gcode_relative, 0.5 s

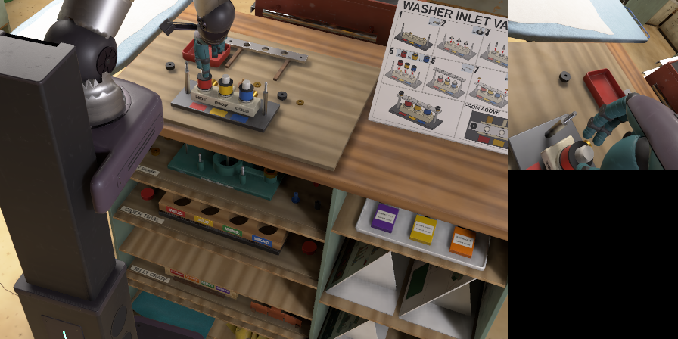R 501 -40 996, 0 0 -100, 89 46 0, 27, tips 15 26 124, 24 68 126, 7 68 125, -10 40 63, -21 39 58. Base. Camera -692 -507 1856, 70 20 -68, 29 -96 3

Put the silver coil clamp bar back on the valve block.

G91 G1 X71.9 Y-21.7 Z-2.6 A-0.2 B-0.1 C-9.3 S46.2
M100 (thumb) -0.1 -8.9 0.0
M100 (index) 0.0 7.9 0.0
M100 (middle) 0.0 7.9 0.0
M100 (ring) 0.1 0.0 1.3
